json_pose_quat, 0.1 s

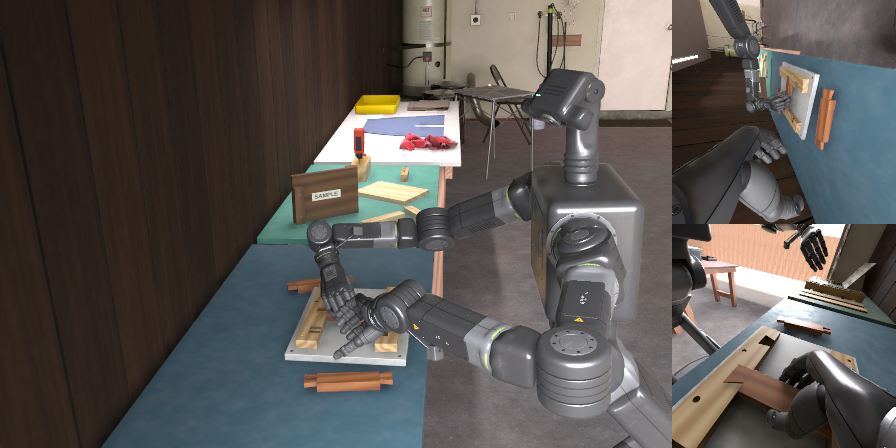R 490 -189 39, -45 2 -89, -4 100 5, 38, tips 17 19 125, 20 73 125, 4 72 125, -12 71 121, -28 70 109. L 456 231 189, 73 -9 -68, 11 99 -1, 62, tips 15 -8 124, 21 -85 125, 4 -86 126, -12 -85 122, -28 -87 109. Base. Camera 276 1369 842, 15 -93 -34, -99 -15 -4
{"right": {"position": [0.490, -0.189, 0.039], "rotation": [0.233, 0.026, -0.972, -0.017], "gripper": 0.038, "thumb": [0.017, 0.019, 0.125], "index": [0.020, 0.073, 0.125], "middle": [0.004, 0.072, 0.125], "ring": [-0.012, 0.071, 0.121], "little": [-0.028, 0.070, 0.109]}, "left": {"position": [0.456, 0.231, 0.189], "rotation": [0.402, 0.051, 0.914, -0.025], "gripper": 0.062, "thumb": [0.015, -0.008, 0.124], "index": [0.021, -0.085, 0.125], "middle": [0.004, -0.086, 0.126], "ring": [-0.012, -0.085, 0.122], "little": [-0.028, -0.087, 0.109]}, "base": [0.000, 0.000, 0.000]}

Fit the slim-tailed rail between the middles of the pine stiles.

{"right": {"position": [0.490, -0.189, 0.040], "rotation": [0.235, 0.024, -0.972, -0.015], "gripper": 0.040, "index": [0.021, 0.075, 0.125], "middle": [0.004, 0.075, 0.125], "ring": [-0.012, 0.073, 0.121], "little": [-0.028, 0.072, 0.109]}, "left": {"position": [0.446, 0.188, 0.179], "rotation": [0.376, 0.067, 0.923, -0.048], "index": [0.021, -0.086, 0.125], "middle": [0.004, -0.086, 0.125]}}
